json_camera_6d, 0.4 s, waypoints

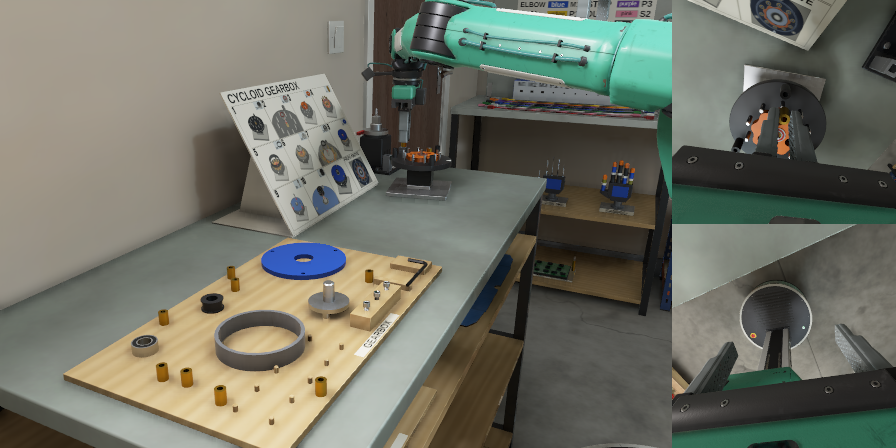R 500 -384 1159, -1 95 32, 62 -25 74, 110. L 161 -206 1398, -1 94 33, 28 -31 91, 12. Base. Camera 403, 0 -94 -33
{"right": {"position": [0.500, -0.384, 1.159], "rotation": [-0.782, -0.206, 0.589, 0.624, -0.250, 0.741], "gripper": 0.110}, "left": {"position": [0.161, -0.206, 1.398], "rotation": [-0.961, -0.097, 0.260, 0.277, -0.313, 0.909], "gripper": 0.012}, "base": [0.000, 0.000, 0.000]}

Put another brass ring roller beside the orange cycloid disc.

{"right": {"position": [0.499, -0.384, 1.159], "rotation": [-0.782, -0.206, 0.589, 0.624, -0.250, 0.741], "gripper": 0.110}, "left": {"position": [0.160, -0.206, 1.396], "rotation": [-0.961, -0.097, 0.260, 0.277, -0.312, 0.909], "gripper": 0.000}, "base": [0.000, 0.000, 0.000]}
